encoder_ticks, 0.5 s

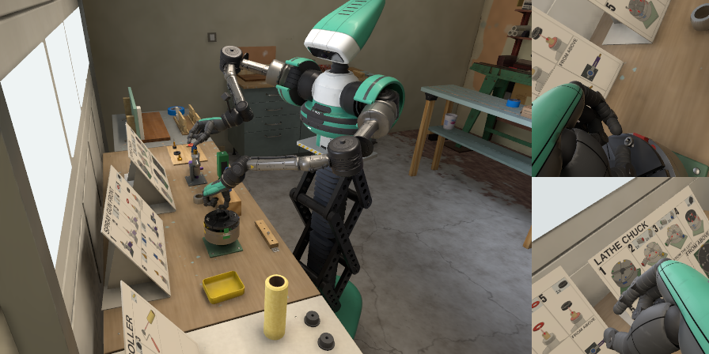R joints 116 53 -130 131 -152 88 3, 502 -222 323, 79 21 -57, 25 -97 0, 7, tips 15 31 125, 16 63 125, 6 43 74, -10 40 66, -22 39 59. L joints 73 23 -94 80 74 -40 3, 513 -45 127, 0 1 -100, -54 84 0, 4, tips 17 -32 107, 18 -60 108, 6 -43 73, -10 -40 65, -21 -39 59. Torso joints 415. Base. Camera 1074 958 832, -55 -71 -45, -80 60 3
3366,2651,571,3538,321,3050,2087,7,15,31,125,16,63,125,6,43,74,-10,40,66,-22,39,59,2879,2308,979,2953,2886,1593,2081,4,17,-32,107,18,-60,108,6,-43,73,-10,-40,65,-21,-39,59,415,0,0,2048

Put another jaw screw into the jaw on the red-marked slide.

3365,2650,571,3537,320,3050,2087,7,15,31,125,15,63,125,6,43,74,-10,41,66,-21,39,59,2880,2309,969,3030,2622,1509,2516,7,17,-31,106,18,-63,108,6,-43,74,-10,-40,66,-21,-39,59,415,0,0,2048
